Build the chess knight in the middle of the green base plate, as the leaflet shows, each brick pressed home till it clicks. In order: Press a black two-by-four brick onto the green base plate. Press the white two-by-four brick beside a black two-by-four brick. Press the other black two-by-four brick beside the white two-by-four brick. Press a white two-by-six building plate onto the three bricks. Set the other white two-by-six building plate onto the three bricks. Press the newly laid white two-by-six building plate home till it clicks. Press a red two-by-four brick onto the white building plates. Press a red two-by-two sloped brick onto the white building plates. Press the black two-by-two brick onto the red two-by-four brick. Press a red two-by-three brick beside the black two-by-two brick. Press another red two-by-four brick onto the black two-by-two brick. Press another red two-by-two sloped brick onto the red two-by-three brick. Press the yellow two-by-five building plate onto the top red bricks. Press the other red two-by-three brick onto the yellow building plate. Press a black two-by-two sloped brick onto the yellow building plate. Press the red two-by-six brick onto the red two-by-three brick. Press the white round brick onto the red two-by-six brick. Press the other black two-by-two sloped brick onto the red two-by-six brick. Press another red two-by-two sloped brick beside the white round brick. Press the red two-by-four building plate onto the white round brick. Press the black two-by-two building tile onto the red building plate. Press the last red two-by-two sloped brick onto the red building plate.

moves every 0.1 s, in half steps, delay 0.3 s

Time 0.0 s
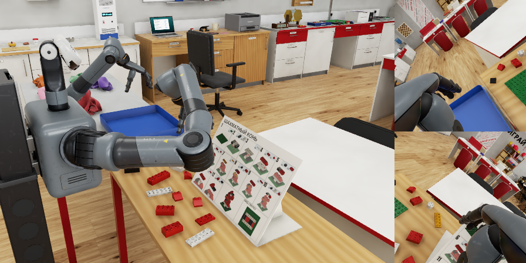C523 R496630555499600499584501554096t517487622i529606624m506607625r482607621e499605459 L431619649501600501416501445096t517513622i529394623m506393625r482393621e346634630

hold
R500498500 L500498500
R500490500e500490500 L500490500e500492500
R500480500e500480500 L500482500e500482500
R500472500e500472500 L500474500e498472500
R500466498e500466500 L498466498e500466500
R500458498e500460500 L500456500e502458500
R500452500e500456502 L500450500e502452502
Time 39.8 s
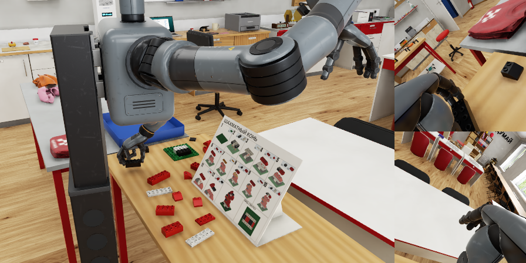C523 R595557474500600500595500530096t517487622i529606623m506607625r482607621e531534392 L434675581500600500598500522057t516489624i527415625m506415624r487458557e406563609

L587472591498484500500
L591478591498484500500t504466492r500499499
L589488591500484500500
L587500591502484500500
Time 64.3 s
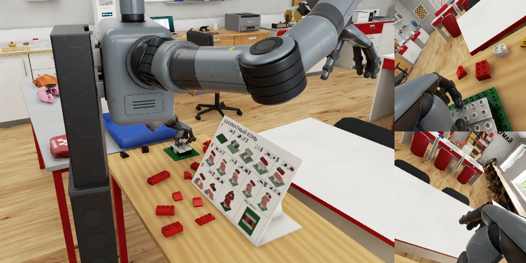C523 R595557474500600500595500530096t517487622i529606623m506607625r482607621e531534392 L485680623500600502432502427007t516471607i525440609m506455565r487458558e396580592

L496520497
hold
hold
L498510498t501498500i500503499
L500502500t500500501i500501500
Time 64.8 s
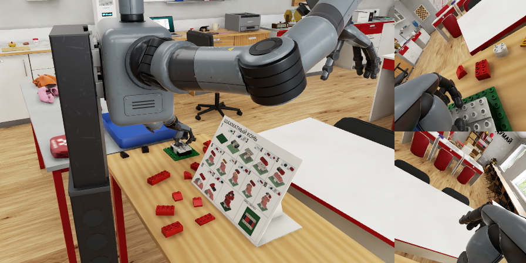C523 R595557474500600500595500530096t517487622i529606623m506607625r482607621e531534392 L485681623501600503432503427007t516471606i525439608m506455565r487458558e396581591

L500492500t500501500i500499500
L502486502t500502500i500498500
L509488507500500500500t500503501i500497500
L516494513498500500500t500505500i500494500m500500502r500501502
L522498518t501506501i501492500m500501505r500501505
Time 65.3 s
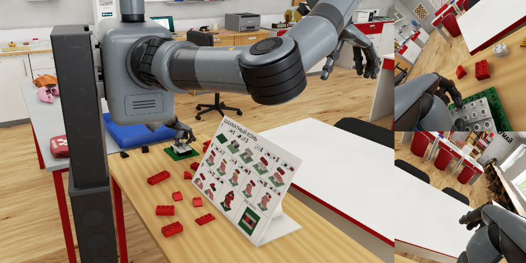C523 R596557474500600500595500530096t517487622i529606623m506607625r482607621e531534392 L485680623500600502432502427008t516471607i525439609m506455565r487458558e396580592

L523500518498500502500t501504500m500501507r500501506
L513508510498500502500m500501506r500501506e518502515
L504514503m500500505e510506504
L498520498e505516493
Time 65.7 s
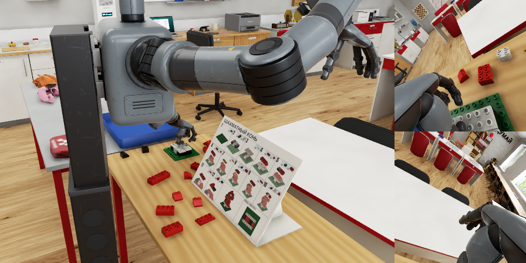C523 R596557474500600500595500530096t517487622i529606623m506607625r482607621e531534392 L489679626500600501432501427017t517477608i526431609m506456568r487459561e399580596

L497528495r500500501e504522488
L496532497t501502502
L496536497t502503503r500500501
L498534500
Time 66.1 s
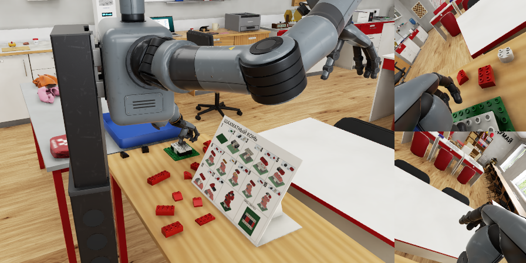C523 R595557474500600500595500530096t517487622i529606623m506607625r482607621e531534392 L490681627500600500432500427018t516477605i526429609m506456574r487460566e401581596

L496528499t503504505
L498512502t504505505
L500494502t504505506
L500482502t504506506
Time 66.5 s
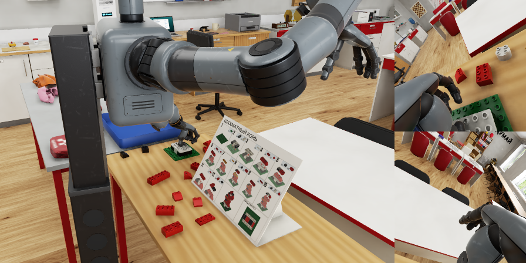C523 R595557473500600500595500530096t517487622i529606623m506607625r482607621e531534392 L490682626499600500432499427017t515476604i526429609m506456575r487460567e402581597

L500476500t502505505
L500480498t500501501
Lt498498498
Lt498497497
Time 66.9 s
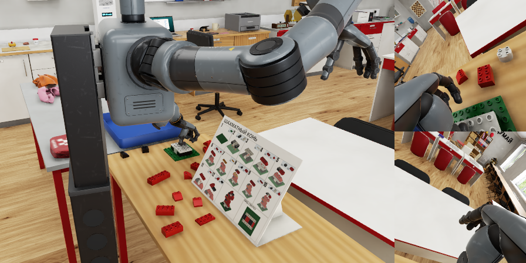C523 R596557475500600500595500530096t517487622i529606623m506607625r482607621e531535392 L490679627499600499432499427022t519481609i526429609m506456575r487460567e400579597

hold
hold
hold
L498504514
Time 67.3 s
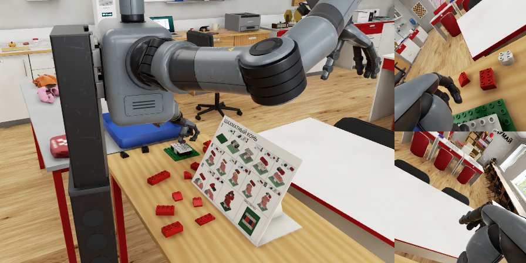C523 R596557474500600500595500530096t517487622i529606623m506607625r482607621e531534392 L490677627500600500432500427020t518480608i526429609m506456575r487460567e400578597

L498510528
L501512522
L501514508
L500518500
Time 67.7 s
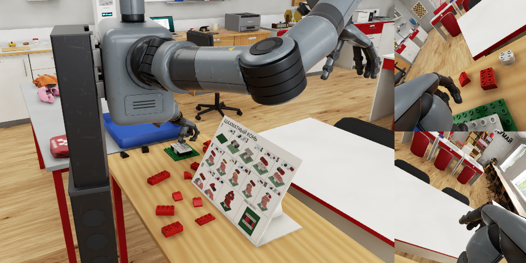C523 R596557474500600500595500530096t517487622i529606623m506607625r482607621e531534392 L490678628500600500432500427020t518479608i526429609m506456575r487460567e400579597

L499524496e507516493
L497528495t500499501
L496532497t501500501
L496532499t501500502
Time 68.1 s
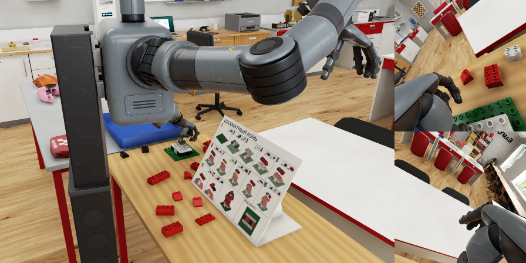C523 R595557474500600500595500530096t517487622i529606623m506607625r482607621e531534392 L490681631500600500432500427020t517479606i526429609m506456575r487460567e402580597

L498528502t502502504
L499512504
R505500509 L501494506t503504505
L503480505t502504505
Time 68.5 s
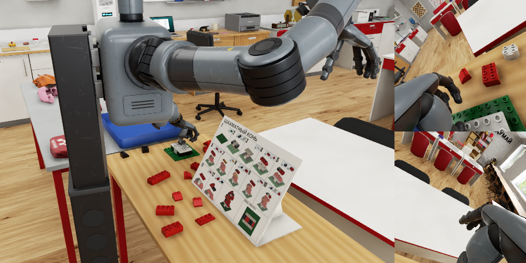C523 R595557473500600500595500530096t517487622i529606623m506607625r482607621e531534392 L489681630500600500432499427017t516476604i526429609m506456575r487460567e402581598

L502474502t502503504
L498480498t499500500
hold
L500498500
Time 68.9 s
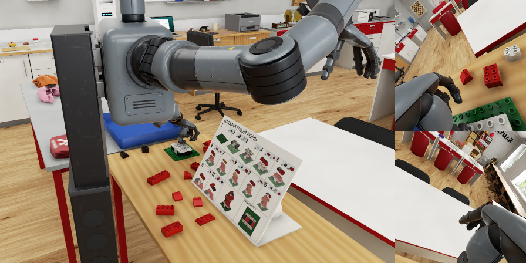C523 R596557475500600500595500530096t517487622i529606623m506607625r482607621e531534392 L490679631499600499432499427021t518480609i526429609m506456575r487460567e401578599

hold
Lt500499499
hold
L500496498
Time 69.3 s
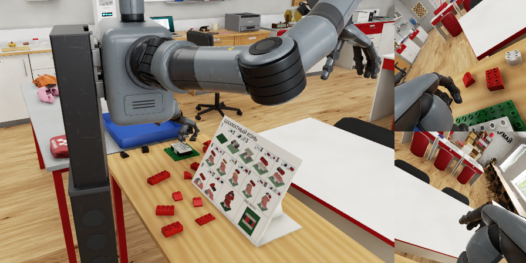C523 R595557474500600500595500530096t517487622i529606623m506607625r482607621e531534392 L490677631500600500432500427020t517479608i526429609m506456575r487460567e401577599

L500494498
L500486500
L500476502
L500466502
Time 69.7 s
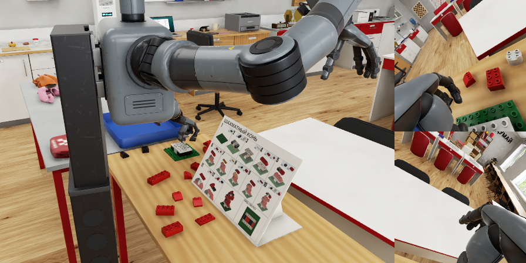C523 R596557474500600500595500530096t517487622i529606623m506607625r482607621e531534392 L490677631500600500432500427019t518478607i526429609m506456575r487460567e401577599

R500500500 L500456502e495458517
L498462500e496462515
L500482498e499482508
hold
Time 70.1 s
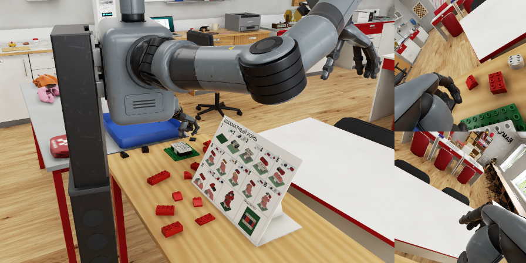C523 R596557474500600500595500530096t517487622i529606623m506607625r482607621e531534392 L490671631500600500432500427019t518478607i526429609m506456575r487460567e399570601

hold
L500500502
Lt500501501i500499502m500500501
Lt499506508i500492510m500499512
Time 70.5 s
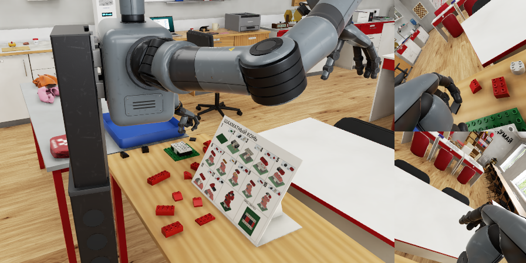C523 R596557474500600500595500530096t517487622i529606623m506607625r482607621e531535392 L490667631500600500432500427019t518478607i526429609m506456575r487460567e399568602

Lt499518515i502479516m500489532
Lt500528513i502472512m500461545
Lt500526506i502479504m500441535
Lm500456516
Li501494498m500475501
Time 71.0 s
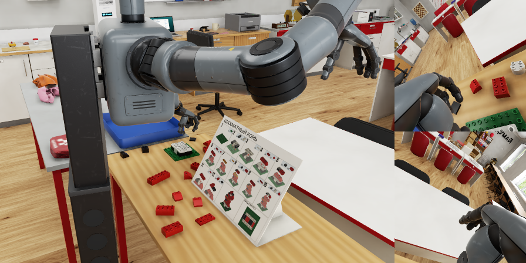C523 R596557474500600500595500530096t517487622i529606623m506607625r482607621e531535392 L490667631500600500432500427042t516490620i527412623m506452599r487460567e399568602

Lt500503499m500489499
Li500497499m500493500
hold
L501500496t500491502i499509502m500506501
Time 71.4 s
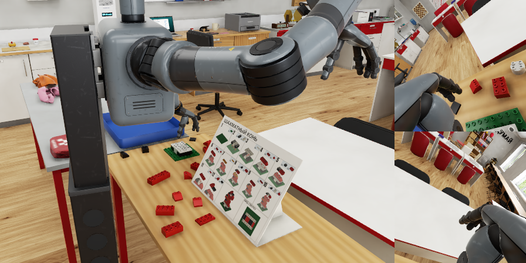C523 R596557474500600500595500530096t517487622i529606623m506607625r482607621e531535392 L490667631500600500432500427096t517511622i529395624m506398624r487460567e399568602

L498494486t500485502i499515502m500512500
L497492469500504500500t500483501i499515501m500512500
L496494447500510500500t500488500i499511500m500511500
L493498426500518500500t500496500i500504500m500512500
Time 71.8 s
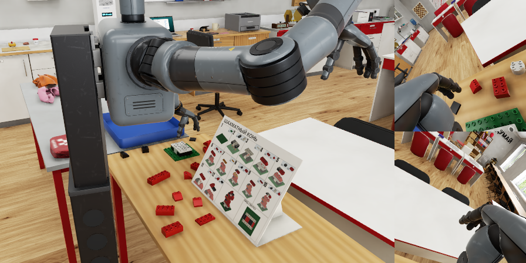C523 R596557474500600500595500530096t517487622i529606623m506607625r482607621e531535392 L490667631500600500432500427096t517511622i529396624m506395625r487460567e399568602

L489500403500524500500t500496500i500505500m500505500e475498478
L488504385500528500500m500505500e475502476
L485508376498532500500t500495500i500501500m500501500e476506474
L484508370498536500500t500501500i500501500e478508472
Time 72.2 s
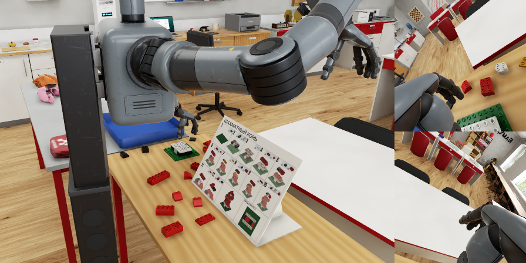C523 R596557474500600500595500530096t517487622i529606623m506607625r482607621e531534392 L488666617500600500425500434065t517494624i527412625m506413625r487460567e394568598

L484508370498538500500t500497500i500502500m500502500e484510475
L484508370498540500500t501491500i500506500m500505499r500500498e487512478
L484508370498542500500t500499500i500500499m500501500r500499500e495516483
L484508370498542500500t500503500i500499500r500500501e500518490
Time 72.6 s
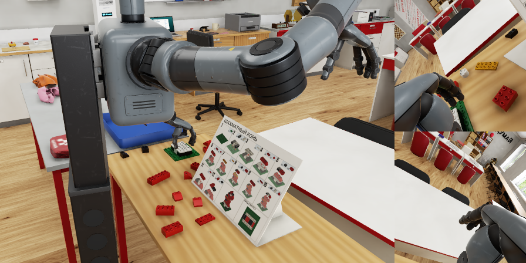C523 R596557474500600500595500530096t517487622i529606623m506607625r482607621e531534392 L485667590500600500411500454060t517491624i527415625m506414625r487460567e390569592

L486508368498544500500r500500501e507524493
L488508369498546500500e515530496
L489508367498548500500e522538499
L490508369498550500500
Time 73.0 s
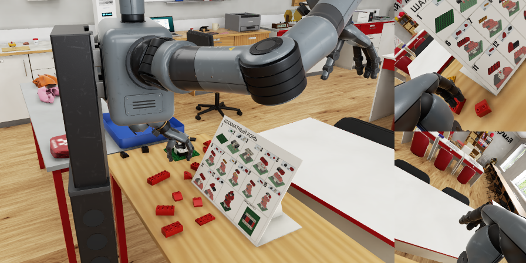C523 R596557474500600500595500530096t517487622i529606623m506607625r482607621e531534392 L481669562500600501401500484056t517489624i527416625m506416625r487460567e389574589

L493506367498554502500
L495506368498554502500
L499506368498556502500
L502506371498556502500
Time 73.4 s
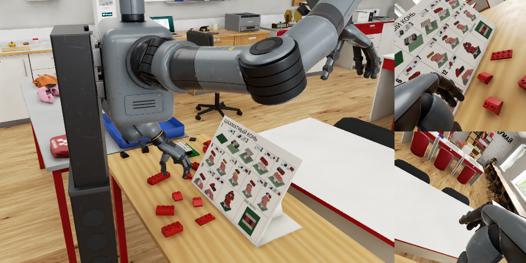C523 R596557474500600500595500530096t517487622i529606623m506607625r482607621e531534392 L479670536501600501401500515058t517491624i527416625m506416625r487460567e393581588

L506506373498558502500e595576491
L511506380498556502500e605574486
L514508399498550502500e602562482
L512510421500540502500e588546480
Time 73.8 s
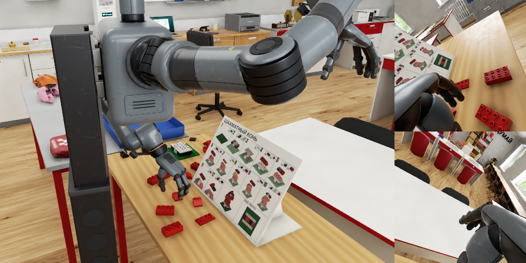C523 R596557474500600500595500530096t517487622i529606623m506607625r482607621e531534392 L479672505500600501418500557058t517491624i527416625m506416625r487460567e410600585

L511514445500526502500e566530482
L509514467498516502500
hold
L502504498
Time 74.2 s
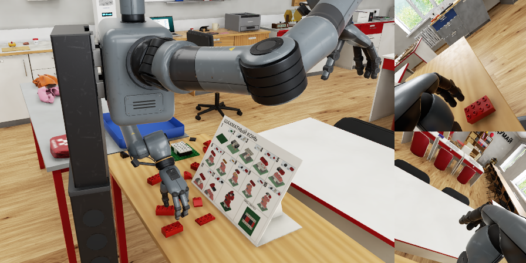C523 R596557474500600500595500530096t517487622i529606623m506607625r482607621e531534392 L482673484500600501441500581058t517491624i527416625m506416625r487460567e428610581

L500502502500500500500
hold
L498502500t500496500i500504500m500504500
L494512497t500495500i500505500m500505500
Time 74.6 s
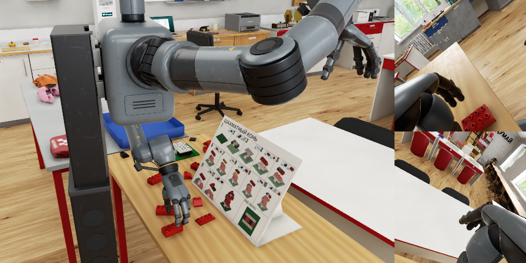C523 R596557474500600500595500530096t517487622i529606623m506607625r482607621e531534392 L483675482500600500445500584058t517491624i527416625m506416625r487460567e431611580

L491522494t500495500m500505500
L490532496t500496500i500505500m500505500
L492536497500498500500t500496500i500505500m500505500
L496530497t500496500i500505500m500505500
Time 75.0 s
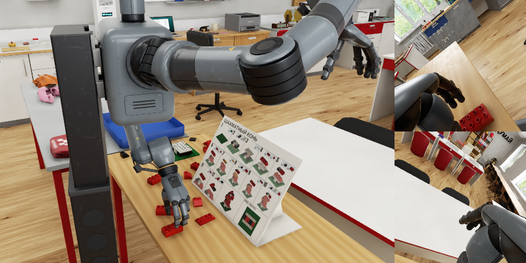C523 R596557474500600500595500530096t517487622i529606623m506607625r482607621e531534392 L482677481500600500445500584050t517487624i527421625m506420625r487460567e430611579

L498518500t500496500i499505500m500506500
Lt500496500i499505500m500506500
L500502500t500496500i499506500m500506500
Lt500495500i499506500m500506500
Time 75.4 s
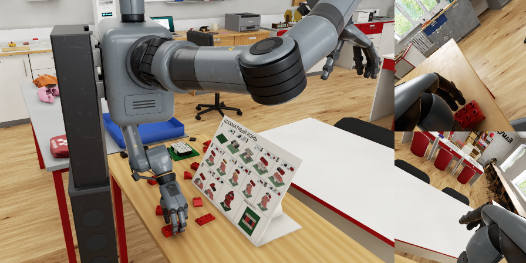C523 R596557474500600500595500530096t517487622i529606623m506607625r482607621e531534392 L481684481500600500445500583039t517482624i526427625m506427625r487460567e429612577

Lt500495500i499506500m500506500
Lt500499500i500503500m500506500
Lt500491498i500504499m500504498r500500499
Lt502478494i499509497m500508496r500500497
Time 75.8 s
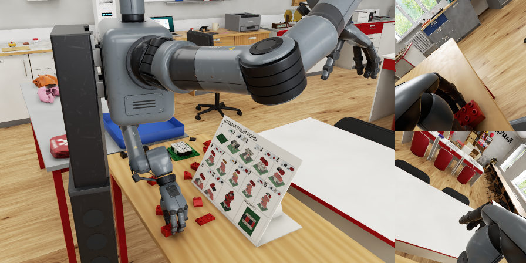C523 R596557474500600500595500530096t517487622i529606623m506607625r482607621e531534392 L481684481500600500444500583029t517478624i525433625m506433625r487460567e429612577

L500498500t503467489i499514495m500513493
L500486500i499515495r500500497
L499472504500498500500t503468489i499517494m500516493r500500497
L498460516500490500500i499517495r500500497
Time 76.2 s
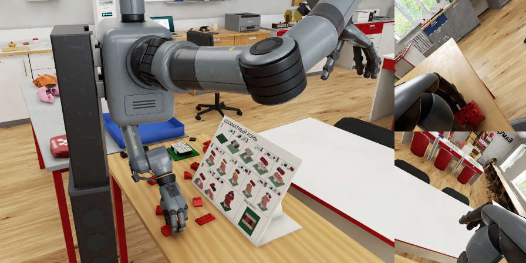C523 R596557474500600500595500530096t517487622i529606623m506607625r482607621e531534392 L481684481500600500444500583026t517476623i525434625m506434625r487460564e429612577

L495454532500480500500r500500497
L493456560500468500500r500500497
L492464588500456500500
L493476608502450500500t505468489r500499498e412436531
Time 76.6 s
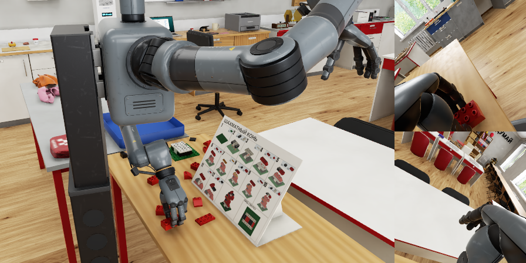C523 R596557474500600500595500530096t517487622i529606623m506607625r482607621e531534392 L480676484500600500438500579025t516476623i525434625m506434624r487460561e424610579

L495486621502446500500e416428529
L498492627502446498500e425424525
L500496628502448498500r500499499
L502498628502452500500
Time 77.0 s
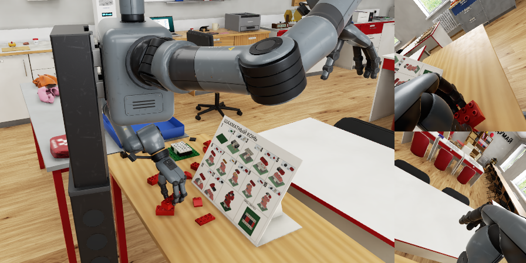C523 R595557474500600500595500530096t517487622i529606623m506607625r482607621e531534392 L479670502499600500418500557025t516476623i525434625m506435624r487459558e410600584

L504500628502454500500
L506502629502454498500
L508500631502456498500
L508500629502460500500e486456514
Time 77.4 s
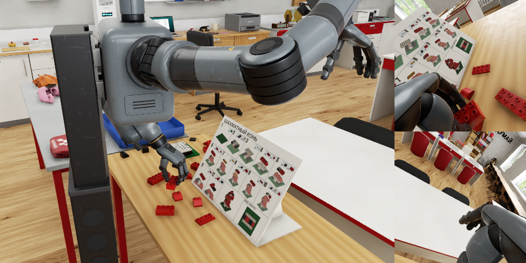C523 R596557474500600500595500530096t517487622i529606623m506607625r482607621e531534392 L479669530499600499403500523025t517476624i525434625m506435624r487458557e397585589

L508500629502462500500e493460517
L510500631502464500500e496464515
L510498631502466500500e496468514
L508496627502468500500e502474514
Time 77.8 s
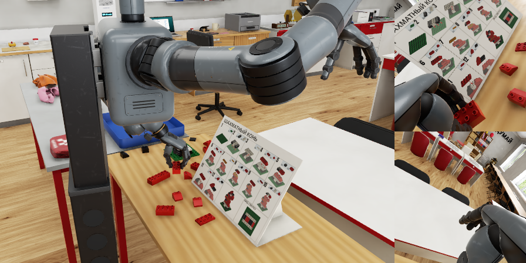C523 R596557474500600500595500530096t517487622i529606623m506607625r482607621e531534392 L481668560500600499401500489025t517476624i525434625m506435624r487458557e391571593

L506496627502472500500e505474517
L506496627502474500500e509476520
L505498622502476500500e511482518
L503500608502480500500e513486518
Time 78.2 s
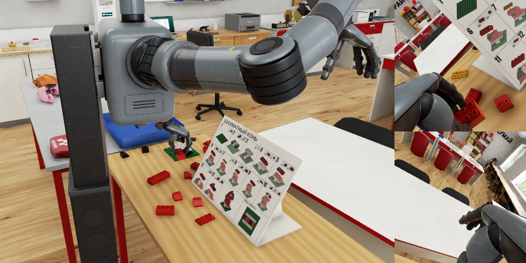C523 R596557474500600500595500530096t517487622i529606623m506607625r482607621e531534392 L483667584500600499405499469025t517476624i525434625m506435624r487458557e391566595

L502504587502486498500e514494514
L500510565502490498500e511504508
L499514542502494500500e506512501
L499518520
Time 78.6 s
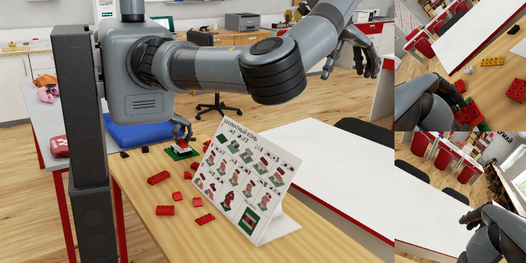C523 R596557474500600500595500530096t517487622i529606623m506607625r482607621e531534392 L484667611500600499412500453025t517476624i525434625m506435624r487458557e395561601

L499516504
L500510498500500500500
hold
hold
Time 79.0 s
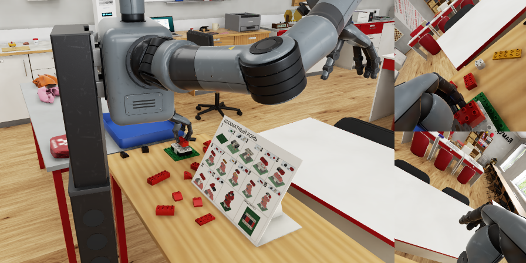C523 R596557474500600500595500530096t517487622i529606623m506607625r482607621e531534392 L484671617500600500413500451025t517476624i525434625m506435624r487458557e396564600

L502500500498504498500
L502502500495506495500
L500506500
L500508500498502498500
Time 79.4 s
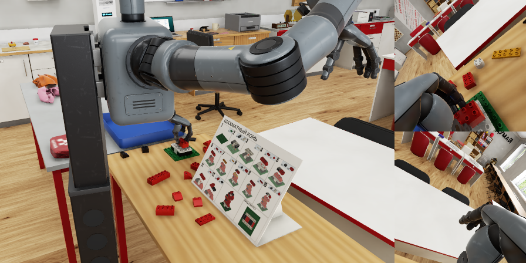C523 R596557474500600500595500530096t517487622i529606623m506607625r482607621e531534392 L484671616500600500413500452025t517476624i525434625m506435624r487458557e395565600

L500508500
L500508500
L500508500
L500510500
